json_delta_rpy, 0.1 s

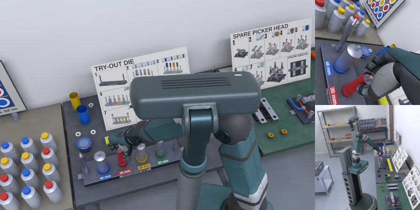R 209 466 121, -2 2 -100, 37 93 1, 25, tips 15 27 124, 21 67 125, 4 67 125. Base. Camera -363 160 1166, 61 16 -77, 24 -97 -1

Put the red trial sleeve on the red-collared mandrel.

{"arm": {"position": {"x": 0.3, "y": -0.1, "z": -3.6}, "grip": 0.10}}
